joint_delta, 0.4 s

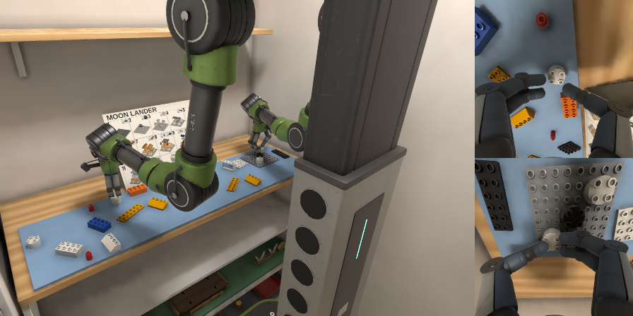R joints 10 9 90 -38 -89 -106, 520 -365 47, 0 1 -100, -6 100 1, 15, tips 0 -16 130, 12 15 130, -12 15 130. L joints 15 5 97 22 -68 145, 544 307 53, -1 0 -100, 95 -31 0, 23, tips 0 21 129, 12 -19 130, -12 -19 131. Torso joints 675. Base. Camera -393 564 626, 68 -59 -44, -64 -76 3

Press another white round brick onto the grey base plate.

R491489500483515521485t500504498i500495498m500497499 L499499469502536490501t500500500i500501500m500500500 B500500500
